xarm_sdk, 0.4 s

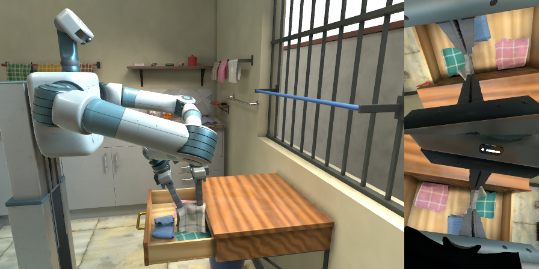R 436 -61 843, 36 0 -93, 0 -100 0, 3. L 522 -60 844, 5 0 -100, 0 100 0, 2. Base. Camera 378 -1049 1372, 15 96 -23, 99 -16 -1
right.set_servo_cartesian([435.5, -61.0, 842.9, 180.0, -21.2, -0.1])
right.set_gripper_position(20)
left.set_servo_cartesian([521.8, -60.4, 844.3, 180.0, 3.0, -179.8])
left.set_gripper_position(13)
base.move(0.0, 0.0, 0.0)

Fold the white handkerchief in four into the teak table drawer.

right.set_servo_cartesian([435.9, -16.1, 831.9, 180.0, -21.3, -0.1])
right.set_gripper_position(0)
left.set_servo_cartesian([522.0, -15.2, 832.5, 179.9, 3.0, -179.8])
left.set_gripper_position(30)
